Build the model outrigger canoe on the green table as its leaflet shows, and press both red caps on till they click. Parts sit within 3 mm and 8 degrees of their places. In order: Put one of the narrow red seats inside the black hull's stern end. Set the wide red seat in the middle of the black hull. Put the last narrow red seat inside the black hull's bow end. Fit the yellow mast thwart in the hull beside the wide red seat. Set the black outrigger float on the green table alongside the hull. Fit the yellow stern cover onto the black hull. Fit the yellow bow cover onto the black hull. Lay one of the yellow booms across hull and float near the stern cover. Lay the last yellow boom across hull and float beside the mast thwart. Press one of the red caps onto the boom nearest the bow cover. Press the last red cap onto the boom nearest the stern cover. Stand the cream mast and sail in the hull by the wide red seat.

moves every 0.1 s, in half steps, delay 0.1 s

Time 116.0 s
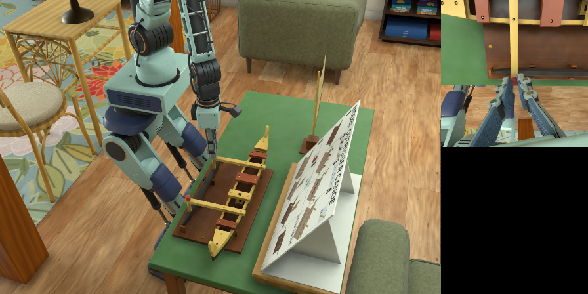C540 R482722514500600502491502400013e465574548

R501496498
R502494500
R502494500
R502494501
hold
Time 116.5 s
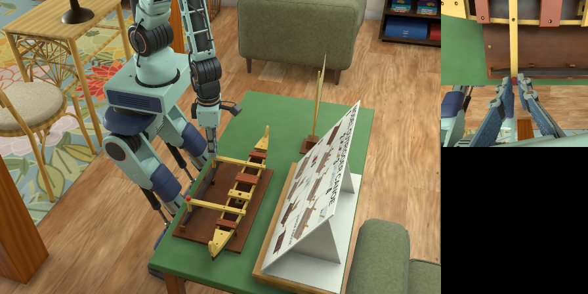C540 R482721514500600501490501400013e465573549

hold
hold
R500502498500500498500
R500506498
R500506500
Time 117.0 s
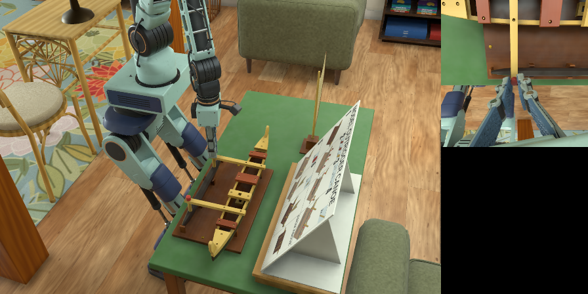C540 R482721514501600501490501400013e464573549

R502504501500500498512
hold
R500502500
hold
hold
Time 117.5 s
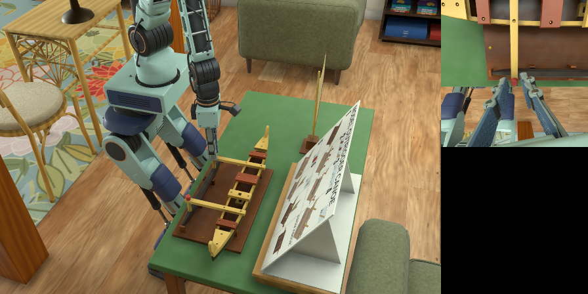C540 R482722514501600500490500400025e464573549

hold
R500488500
R502476500
R509472502498498499500
R518472506500496500500
R534464512500490500500
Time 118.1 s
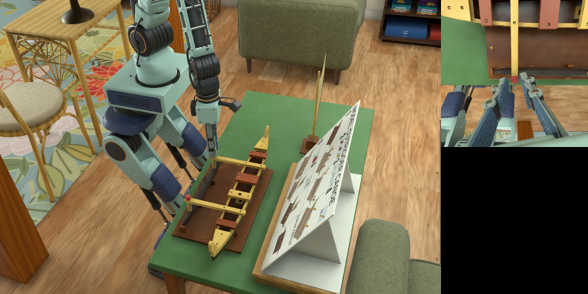C540 R483718515502600500491500400025e462571552

R551452516500482500500
R567436523500474502500
R580424526500466502503
R587418526500458500500
R586414524500454500500
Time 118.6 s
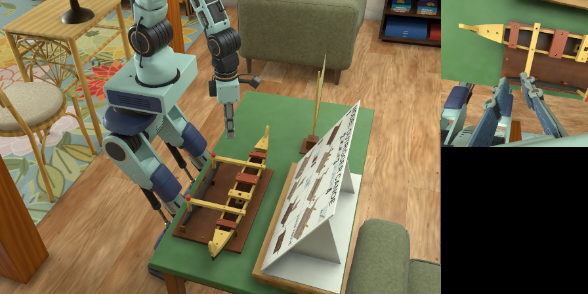C540 R498703520501600500511500401027e457568562

R584410525500450502500
R584408523500448502500
R583406521500446502500
R585406520500446500500
R591420527502448500500
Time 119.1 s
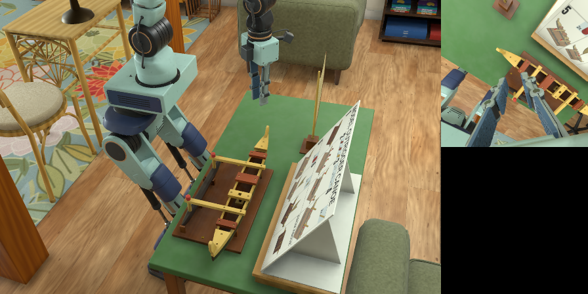C540 R521678526500600499555499416028e455567567

R597434534500450502500
R605460542500452502500
R609482552500454500500
R604502553500462500500e572526499
R592512550500470498500
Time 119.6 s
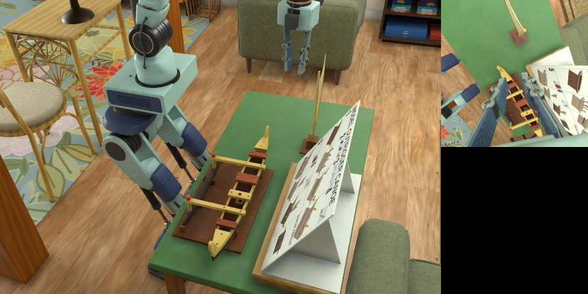C540 R547663536499600499586500449028e468570565

R574516540501480498500
R550518529501486498500
R529518516
R512516507
hold
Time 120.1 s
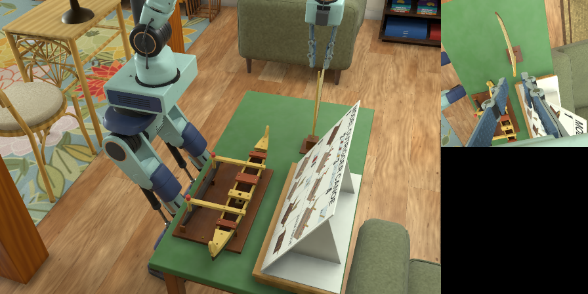C540 R564666546499600499594500466028e481577565

hold
hold
R500510500
R500522502
R500534502
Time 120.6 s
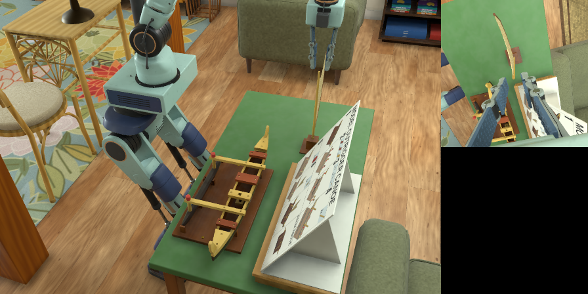C540 R564668546500600499594500465028e482577565

R500538500
R500534498
R500526498
R500514500
hold
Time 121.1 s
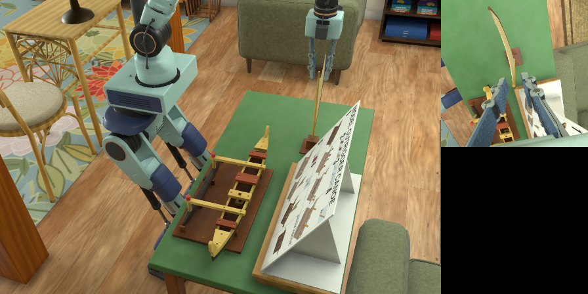C540 R564677546500600499594500465028e484578565

hold
R500500500500500498472
R500500500
hold
hold
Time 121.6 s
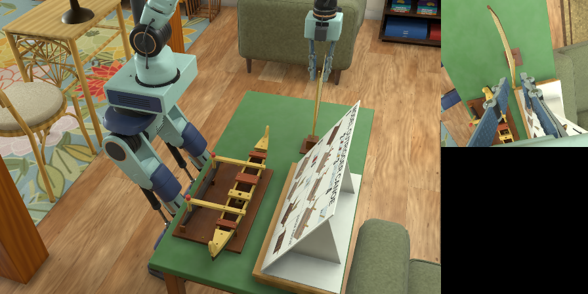C540 R564678546501600499594499465019e484578565

hold
hold
hold
hold
R500484500
R500466500
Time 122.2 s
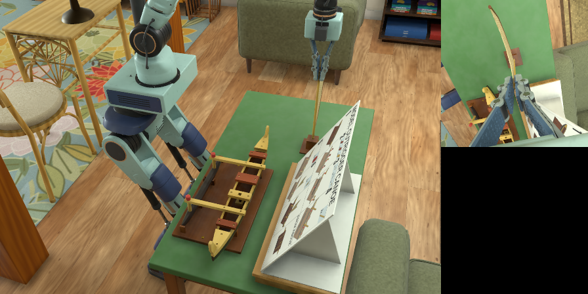C540 R564677546500600499594499465005e484578565

R500452500
R500450500
R500458498
R494472493
R483480480
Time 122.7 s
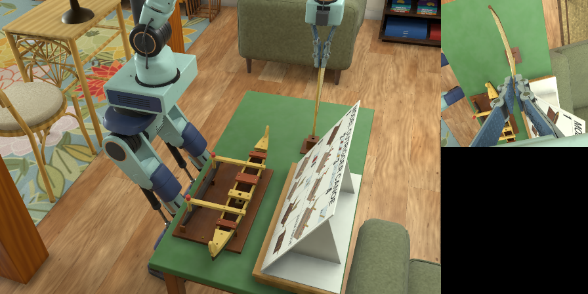C540 R564666546501600499594499465005e481576565

R468478462
R451474444
R437470429
R426466417502500500500
R423466412
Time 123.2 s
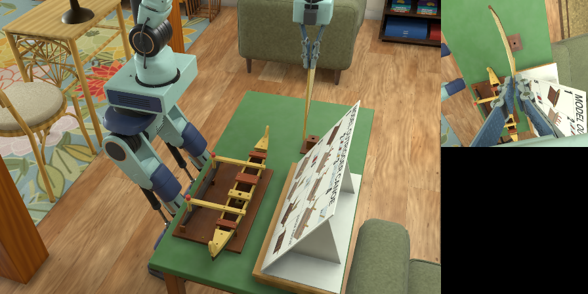C540 R552659532501600499594498466005e472572563

R423470412
R426476415500498502500
R423486414
R419492411
R416494407500500500500
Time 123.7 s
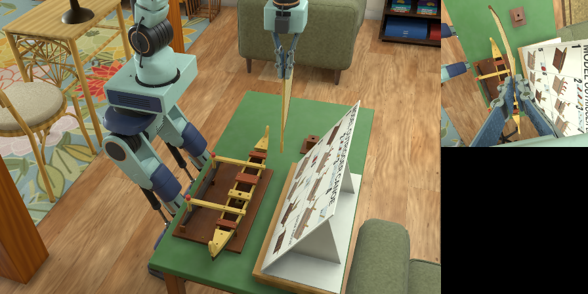C540 R531652508502600500594499466005e462569560

R416492407
R416492409
R419494413
R430496424
R444498438
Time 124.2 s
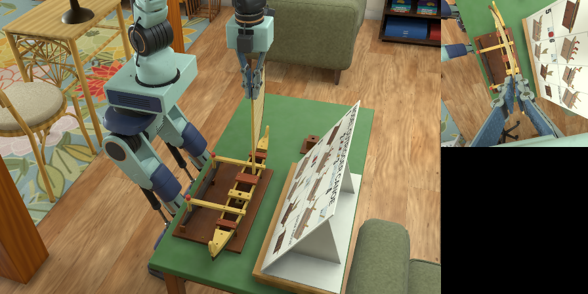C540 R509651484502600501594498466005e457569555

R463500458
R477504475
R489512488
R497520497498498500500
R500514500
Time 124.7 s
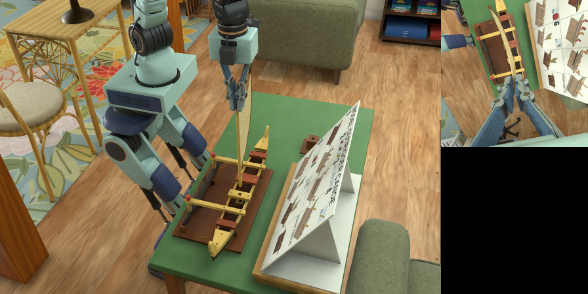C540 R502652475502600500594498467005e457570551

R500504502
hold
hold
R501502494502502500500
R497504488502506500500
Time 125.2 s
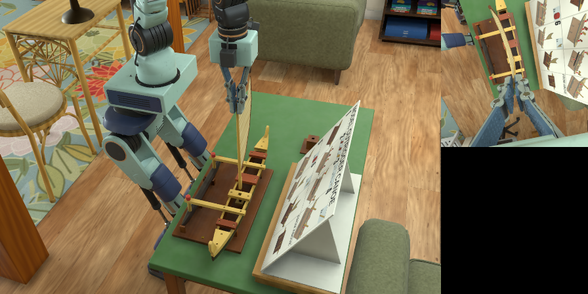C540 R502654476502600500594498467005e457570551

R497510488
R499514494500504500500
R500518498
R500520500
R500522500
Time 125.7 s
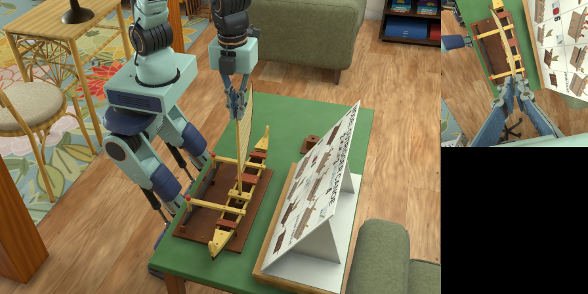C540 R501657473502600500593498464005e458571549

R500522500
R500520500
R500520500
R500520500
R500520500
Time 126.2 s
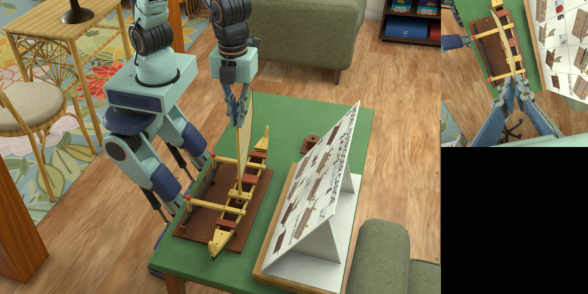C540 R501663474502600500593498464005e459572548

R500520500
R500518500
R500510500
hold
hold
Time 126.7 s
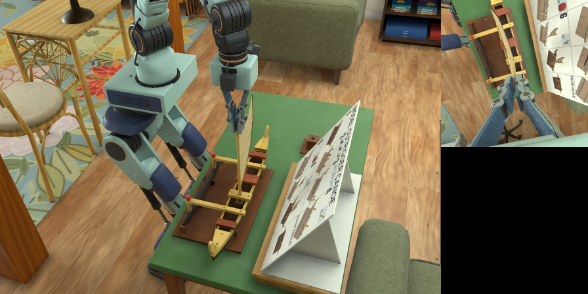C540 R501667474502600500593498464005e460572547

R500500500500500500511
hold
hold
hold
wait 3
R500486500500500500540
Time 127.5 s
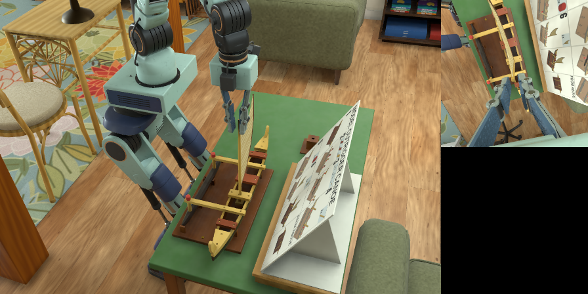C540 R501667474502600500593498464017e460572547

R500472502500500500540
R496454507500500500540
R493444512
R487440522
R483446531
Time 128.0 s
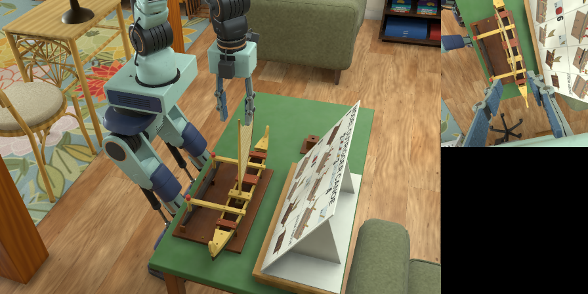C540 R501658475502600500593498464058e457571550

R476454539
R473462542
R478474536
R486486526
R493496514
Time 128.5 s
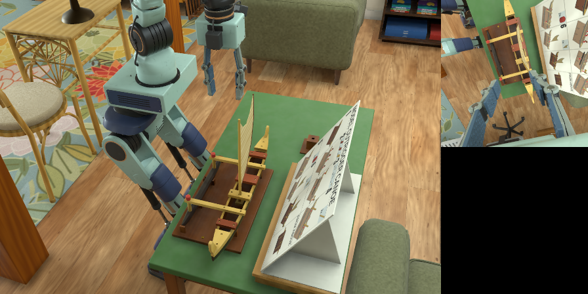C540 R495646485502600500593498464060e450567560

hold
R500500500
hold
hold
hold
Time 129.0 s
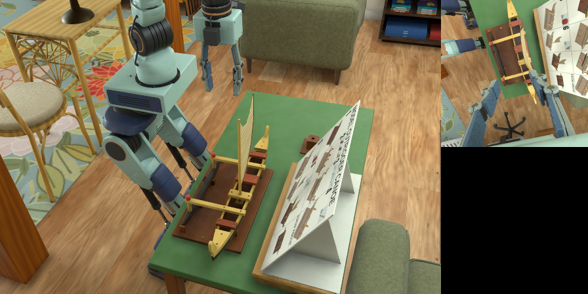C540 R494646486502600500593498464060e448566561

hold
hold
hold
hold
hold
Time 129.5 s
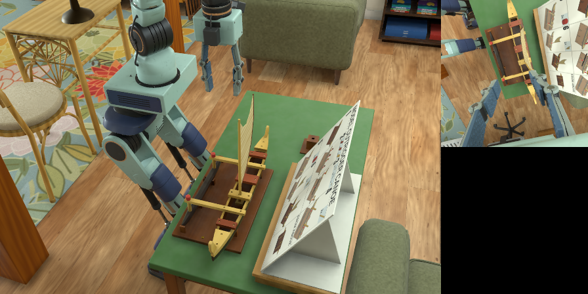C540 R494646486502600500593498464060e449566561

done
